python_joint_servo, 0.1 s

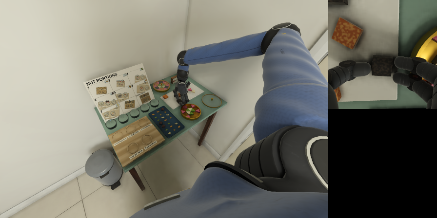R joints 97 60 -119 97 -67 0 -55, 721 -507 819, 0 0 -100, -100 -4 0, 38, tips 0 -31 158, 15 29 160, -15 30 160. Torso joints 726. Base. Camera 126 -46 1540, 59 -32 -74, -47 -88 0
arm.servo_j([1.695, 1.040, -2.083, 1.698, -1.166, 0.006, -0.963])
arm.gripper.move(0.038)
arm.move_thumb(0.000, -0.031, 0.158)
arm.move_index(0.015, 0.029, 0.160)
arm.move_middle(-0.015, 0.030, 0.160)
torso.move(0.726)
base.move(0.000, 0.000, 0.000)

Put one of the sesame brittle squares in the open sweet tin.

arm.gripper.move(0.031)
arm.move_thumb(0.000, -0.025, 0.158)
arm.move_index(0.015, 0.025, 0.160)
arm.move_middle(-0.015, 0.025, 0.160)
